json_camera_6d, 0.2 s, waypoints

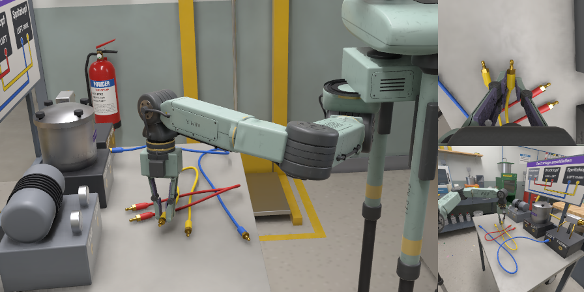R -125 150 1240, 2 96 29, -99 -3 16, 15. Base. Camera 1503, -3 -92 -38
{"arm": {"position": [-0.125, 0.150, 1.240], "rotation": [-0.162, 0.293, -0.942, -0.987, -0.027, 0.161], "gripper": 0.015}, "base": [0.000, 0.000, 0.000]}

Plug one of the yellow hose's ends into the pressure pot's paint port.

{"arm": {"position": [-0.129, 0.142, 1.240], "rotation": [-0.297, 0.285, -0.911, -0.955, -0.080, 0.287], "gripper": 0.000}, "base": [0.000, 0.000, 0.000]}
